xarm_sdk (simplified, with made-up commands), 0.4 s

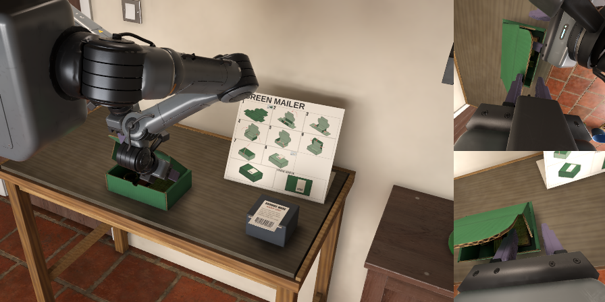R 414 -99 135, 72 0 -69, -4 -100 -4, 50. L 384 -5 230, 23 0 -97, -97 1 -23, 30. Base. Camera -579 -740 927, 78 35 -52, 42 -91 2
right.set_servo_cartesian([414.2, -99.2, 135.2, -176.7, -46.2, -4.9])
right.set_gripper_position(450)
left.set_servo_cartesian([384.2, -5.3, 230.4, -166.7, -0.2, -90.4])
left.set_gripper_position(274)
base.move(0.0, 0.0, 0.0)

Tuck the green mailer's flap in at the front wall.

right.set_servo_cartesian([399.9, -110.0, 148.4, -176.6, -45.9, -6.4])
left.set_servo_cartesian([384.2, -5.3, 230.4, -166.8, -0.3, -90.3])
left.set_gripper_position(273)
base.move(0.1, 0.0, 0.0)
